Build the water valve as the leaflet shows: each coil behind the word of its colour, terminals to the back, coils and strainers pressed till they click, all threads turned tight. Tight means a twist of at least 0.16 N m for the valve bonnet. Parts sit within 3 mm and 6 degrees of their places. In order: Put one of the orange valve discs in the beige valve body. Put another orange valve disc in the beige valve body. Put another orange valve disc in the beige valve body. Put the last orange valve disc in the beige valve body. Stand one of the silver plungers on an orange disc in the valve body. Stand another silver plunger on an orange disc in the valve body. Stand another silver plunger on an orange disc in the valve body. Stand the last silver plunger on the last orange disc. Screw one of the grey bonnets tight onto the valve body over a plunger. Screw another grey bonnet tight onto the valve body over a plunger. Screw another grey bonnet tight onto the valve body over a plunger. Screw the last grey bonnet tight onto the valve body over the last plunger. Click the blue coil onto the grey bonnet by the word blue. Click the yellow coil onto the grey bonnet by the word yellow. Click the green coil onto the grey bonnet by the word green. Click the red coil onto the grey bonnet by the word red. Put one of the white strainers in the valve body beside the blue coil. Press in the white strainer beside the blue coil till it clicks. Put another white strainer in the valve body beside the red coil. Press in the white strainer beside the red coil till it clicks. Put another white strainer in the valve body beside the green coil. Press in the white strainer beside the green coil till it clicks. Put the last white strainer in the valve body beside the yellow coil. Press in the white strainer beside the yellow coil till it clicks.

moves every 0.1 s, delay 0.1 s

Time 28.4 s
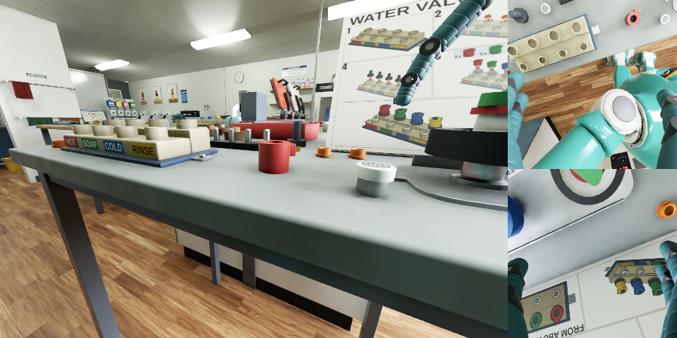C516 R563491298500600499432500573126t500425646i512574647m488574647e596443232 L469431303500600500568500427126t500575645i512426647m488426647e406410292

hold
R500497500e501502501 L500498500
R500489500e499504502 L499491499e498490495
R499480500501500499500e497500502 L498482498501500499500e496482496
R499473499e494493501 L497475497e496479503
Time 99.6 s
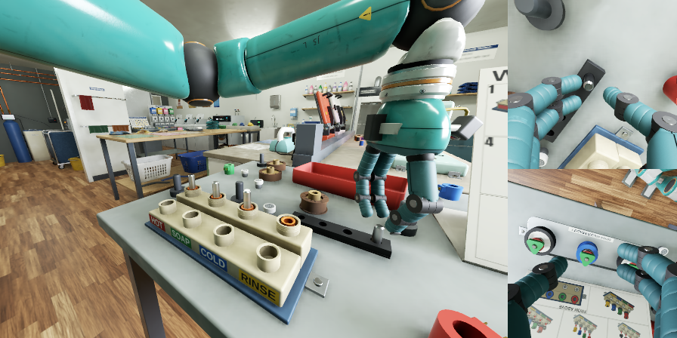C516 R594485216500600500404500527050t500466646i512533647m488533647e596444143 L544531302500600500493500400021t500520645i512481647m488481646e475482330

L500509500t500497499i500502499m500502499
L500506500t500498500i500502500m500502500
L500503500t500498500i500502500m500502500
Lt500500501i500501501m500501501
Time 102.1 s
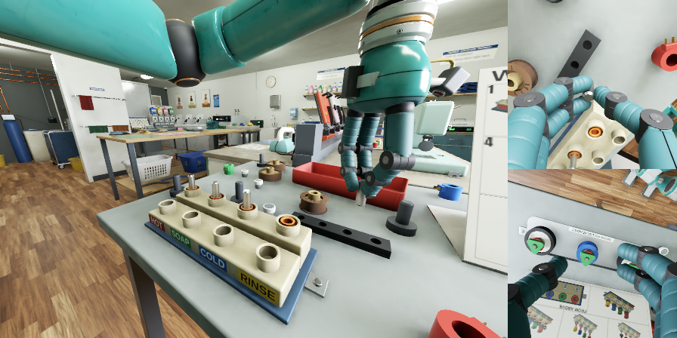C516 R594485216500600500404500527050t500466646i512533647m488533647e596444143 L533517301501600501493501400001t500509646i512491647m488492647e469473334

L451498495
L461499496
L474501497
L483500499
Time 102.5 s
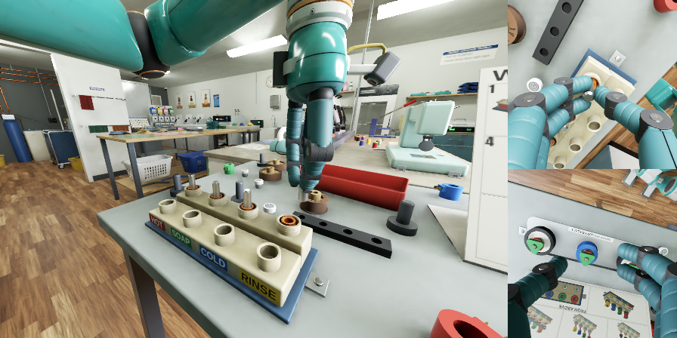C516 R594485216500600500404500527050t500466646i512533647m488533647e596444143 L514516299501600500494501400001t500509646i512491647m488492647e451469337

L492500500
hold
hold
L501506501
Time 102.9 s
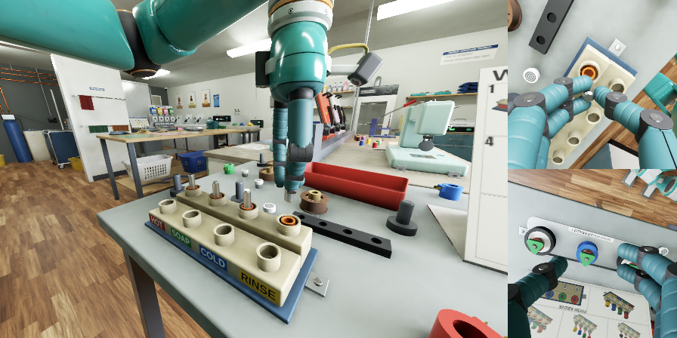C516 R594485216500600500404500527050t500466646i512533647m488533647e596444143 L510516299500600500494500400001t500509646i512491647m488492647e447468337

L501511501
L501513501
L500511500
L500509500
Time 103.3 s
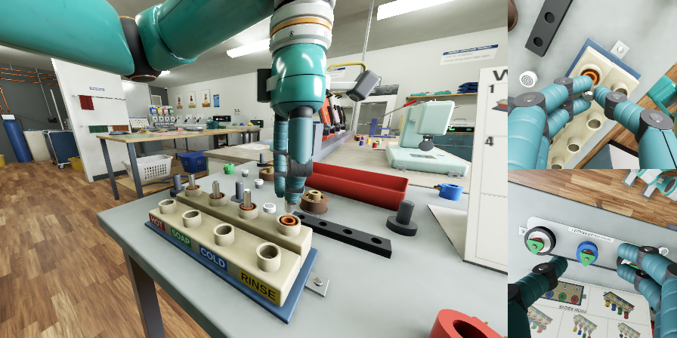C516 R594485216500600500404500527050t500466646i512533647m488533647e596444143 L511520299500600500494500400001t500509646i512491647m488492647e447470338

L500507500
L500505500
L500504500
L500504500
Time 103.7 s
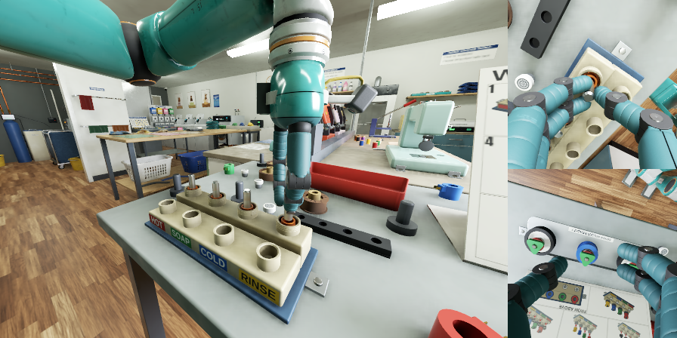C516 R594485216500600500404500527050t500466646i512533647m488533647e596444143 L511523299500600500494500400001t500509646i512491647m488492647e446472338

L500504500
L500504500
L500503500
hold
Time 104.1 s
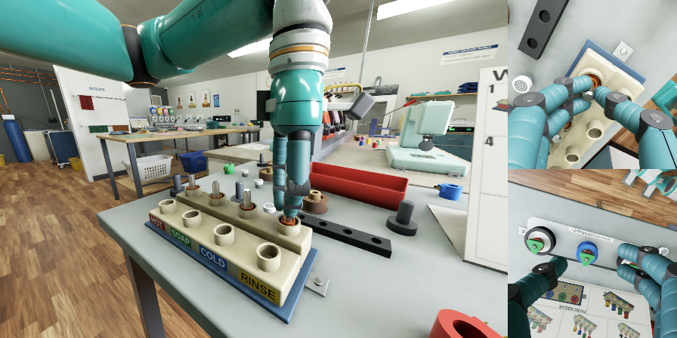C516 R594485216500600500404500527050t500466646i512533647m488533647e596444143 L511525299500600500493500400001t500509646i512491647m488492647e446473338

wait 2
L500501500t500498499i500502499m500502499
L500503500t500503500i500497500m500497500
L500503500t500508500i500492500m500492500
L500503500t500509500i500490500m500490500
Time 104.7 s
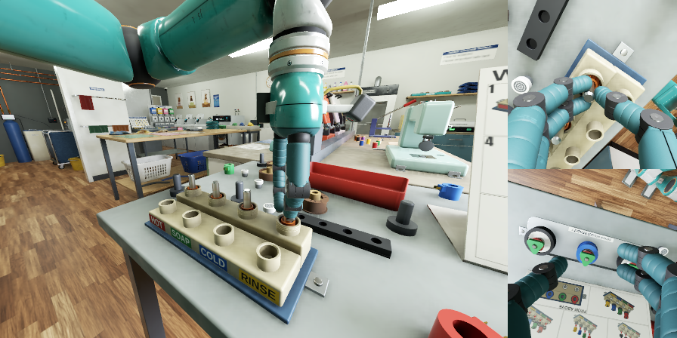C516 R594485216500600500404500527050t500466646i512533647m488533647e596444143 L511525299500600500493500400001t500510646i512491647m488491646e446473338

L500502500t500507500i500492500m500492500
Lt500503500i500497500m500497500
L500496500t500507500i500493500m500493500
L500490500
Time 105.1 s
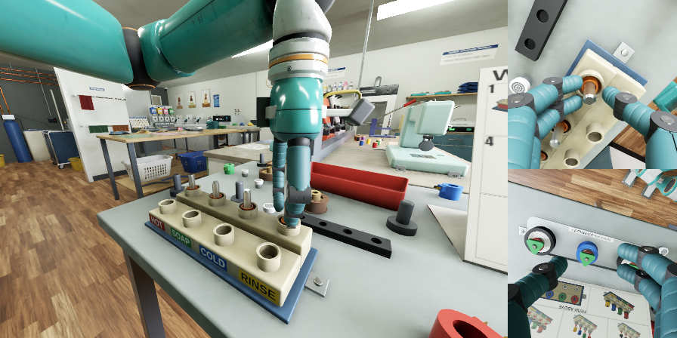C516 R594485216500600500404500527050t500466646i512533647m488533647e596444143 L511526299500600500493500400019t500519646i512482647m488482646e446474338

L500483500
L499479501500498500500
L491481508500491500500
L481487517500482500500
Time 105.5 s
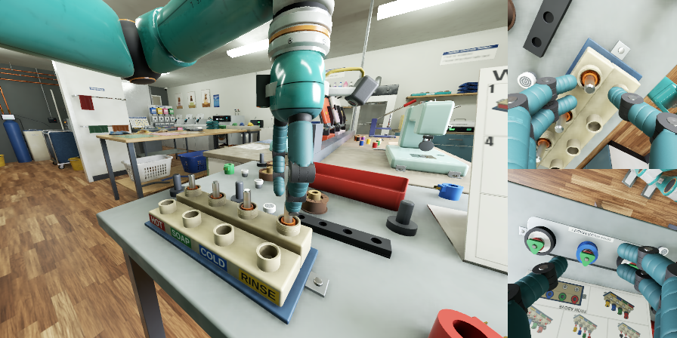C516 R594485216500600500404500527050t500466646i512533647m488533647e596444143 L510520299500600500495500400031t500525646i512477647m488477646e446471338

L470492526500474500500
L462496533500468501500
L456499539500465501500e437478484
L455500540500465500500e438474477
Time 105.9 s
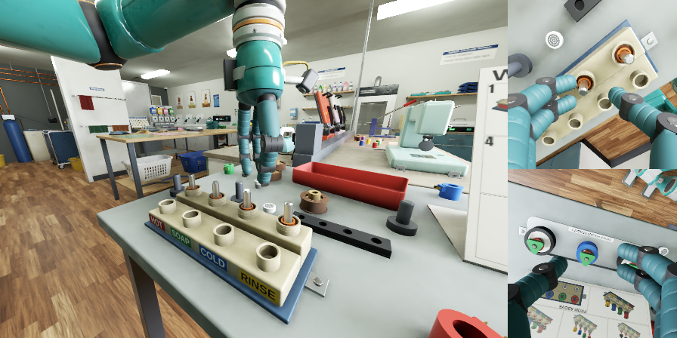C516 R594485216500600500404500527050t500466646i512533647m488533647e596444143 L499516310500600500531500405031t500525646i512476647m488476646e428465336

L453499541500465500500
L453500541500465500500
L454500541501465500500
L453500541500465501500
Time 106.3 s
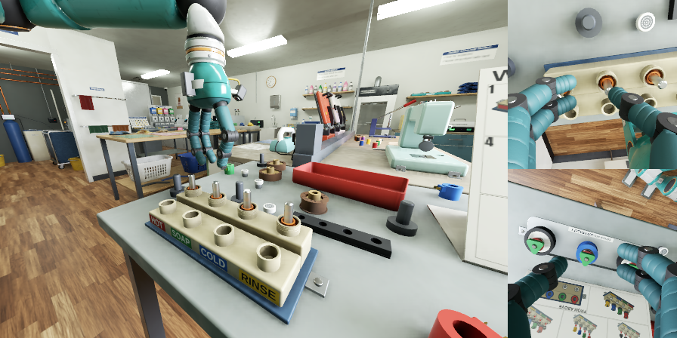C516 R594485216500600500404500527050t500466646i512533647m488533647e596444143 L481516326500600500570499429031t500525646i512476647m488476646e404453324

L454500540500465501500
L457502537500465501500
L465506530501466500500
L474510524501466500500
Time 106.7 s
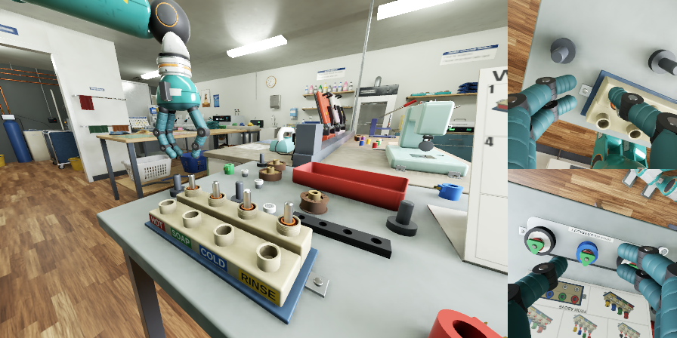C516 R594485216500600500404500527050t500466646i512533647m488533647e596444143 L459516345500600499598500482031t500525646i512476647m488476646e393445313

L484512515500471500500
L493511506500478500500
L497507502500488501500
hold
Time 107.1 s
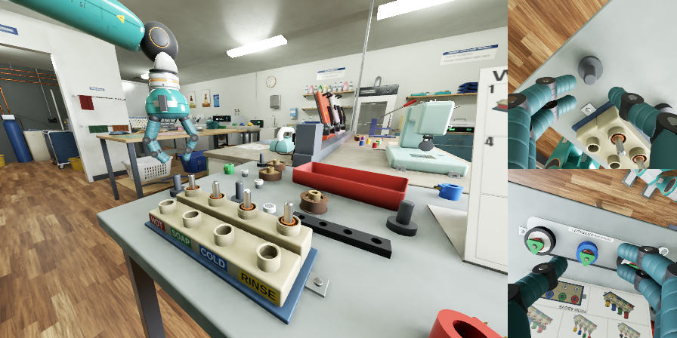C516 R594485216500600500404500527050t500466646i512533647m488533647e596444143 L451521352501600499597500525031t500525646i512476647m488476646e392443311

L501500500501500500500
hold
L500500499500500500500
L500501499
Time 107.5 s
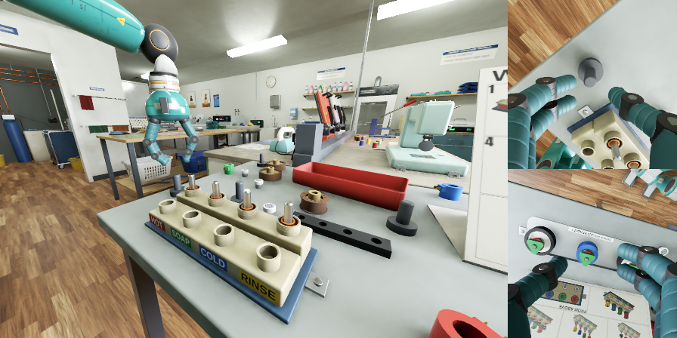C516 R594485216500600500404500527050t500466646i512533647m488533647e596444143 L451521352500600500596500528031t500525646i512476647m488476646e392443311

L500506499
L500513499
L500518499
L501521499
